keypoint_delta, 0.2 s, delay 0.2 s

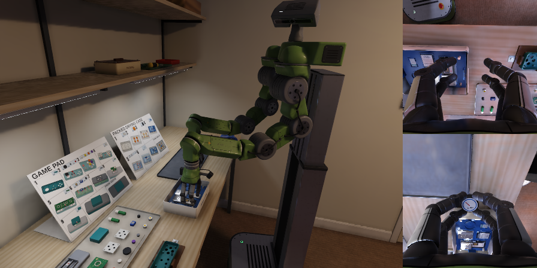R -18 634 1174, 1 100 1, 98 -1 -20, 8, tips 19 -12 145, 18 12 145, -18 13 146, -18 -14 145. L -24 616 860, 0 100 0, -28 0 -96, 50, tips 18 33 147, 18 -33 147, -18 -34 147, -18 33 147. Base. Camera 730, 1 35 94, 100 -3 0

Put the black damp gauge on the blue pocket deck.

R481506400507500497491501500t499510496i500485493m500483493r500517493 L500500499499500497501500505t500500500i500500499m500500500r500500500 B500500500
